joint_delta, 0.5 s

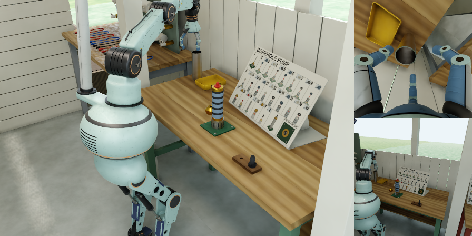R joints -19 58 34 -2 80 -55, 642 220 206, 0 0 -100, 27 96 0, 92, tips 0 -54 147, 46 27 147, -47 27 147. Torso joints 274. Base. Camera -880 -1169 880, 61 62 -49, 69 -72 -6

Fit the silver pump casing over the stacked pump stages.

R508501496499498365501t500500500i501500500m500500500
